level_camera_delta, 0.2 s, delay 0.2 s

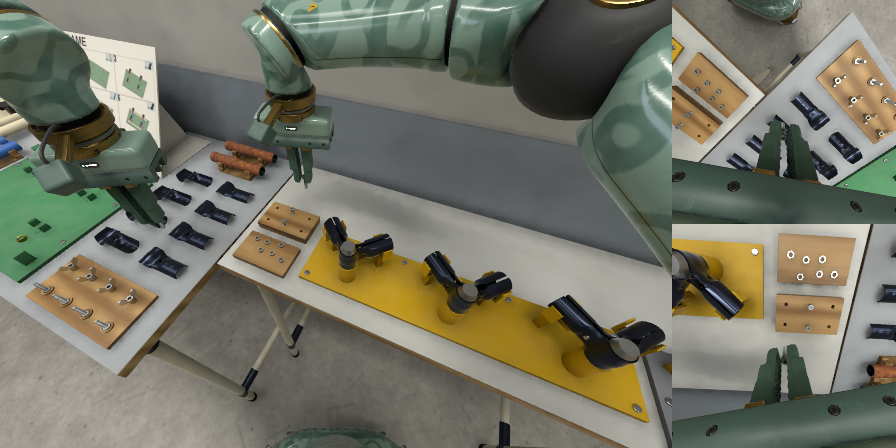R -60 300 371, 2 100 2, -99 1 14, 9. L -279 283 258, 0 100 0, -99 0 -15, 9. Base. Head 0 50. Camera 450, 0 77 64, 100 0 0

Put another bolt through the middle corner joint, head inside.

R500489501500500500491 L500500500500500500491 B500500500
